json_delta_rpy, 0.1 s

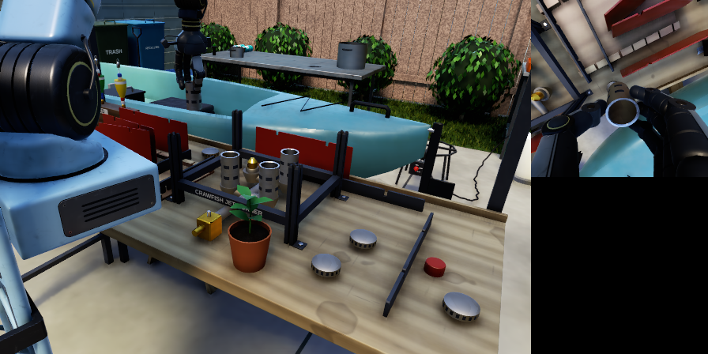R 662 483 274, 2 5 -100, 25 97 5, 46, tips 0 -32 175, 30 25 177, 0 38 179, -30 24 177. Base. Camera -96 -614 544, 65 63 -42, 71 -71 3

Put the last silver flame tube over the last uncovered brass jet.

{"arm": {"position": {"x": -0.7, "y": -23.4, "z": 6.7}, "grip": 0.21}}
